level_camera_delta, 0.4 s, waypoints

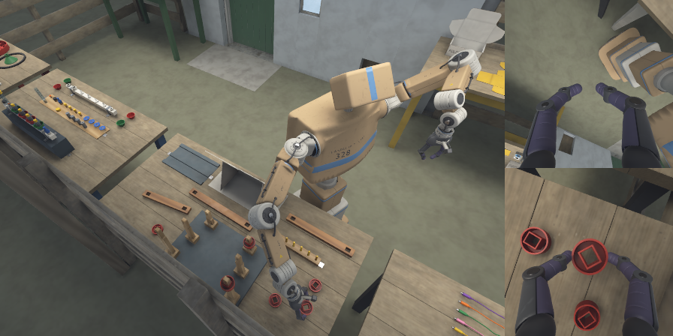R 170 1289 271, 40 91 -12, -30 0 -95, 50, tips 0 -32 146, 0 34 146. L 742 996 816, 5 100 1, -100 5 -4, 20, tips 0 19 146, 0 -18 147. Base. Camera 2200, -3 79 61, 100 4 0

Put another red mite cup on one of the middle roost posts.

R491351449500516503485t500511498i500484496 L500500500500500500501t500500500i500500500 B500500500
